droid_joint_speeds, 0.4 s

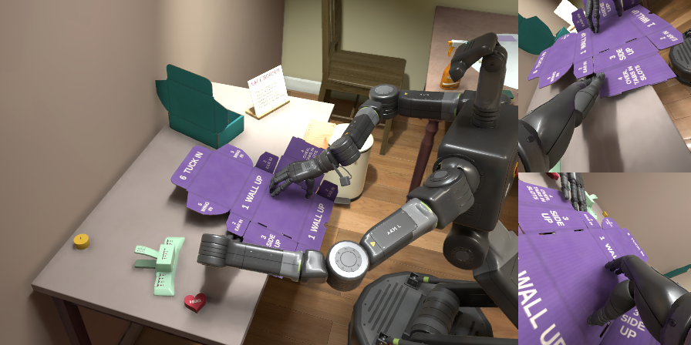R joints 88 -3 -93 91 30 -64 61, 490 214 821, 29 8 -95, 69 67 27, 96, tips 14 -12 122, 21 106 124, 4 108 125, -13 107 121, -28 103 103. L joints 64 66 -43 50 107 -89 -85, 488 552 796, 0 0 -100, -45 89 0, 28, tips 55 -104 74, 26 -141 100, 4 -153 102, -18 -145 97, -40 -123 85. Torso joints 187. Base. Camera -34 1243 1861, 41 -65 -64, -84 -54 2

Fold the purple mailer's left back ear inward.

[0.06, -0.08, 0.14, -0.35, 0.75, 0.04, -0.43, 0.06, 0.002, -0.001, 0.000, 0.000, 0.000, 0.000, -0.002, -0.004, -0.004, 0.000, 0.000, 0.000, 0.000, 0.000, 0.000, 0.04, 0.06, 0.04, 0.46, -0.01, 0.03, 0.44, 0.71, 0.000, 0.000, 0.000, 0.000, 0.000, 0.000, 0.000, 0.000, 0.000, 0.000, 0.000, 0.000, 0.000, 0.000, 0.000, 0.000, 0.000, 0.000, 0.000]
